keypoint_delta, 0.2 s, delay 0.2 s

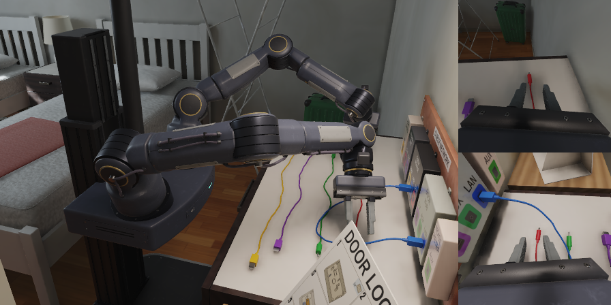R 299 548 709, -6 73 -68, -100 1 10, 34. L 473 533 1255, 35 67 66, 88 -1 -47, 34. Base. Camera 610, 0 44 90, 100 0 0

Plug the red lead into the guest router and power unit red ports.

R513520487466505499470503519 L528535534471501521463500503 B500500500
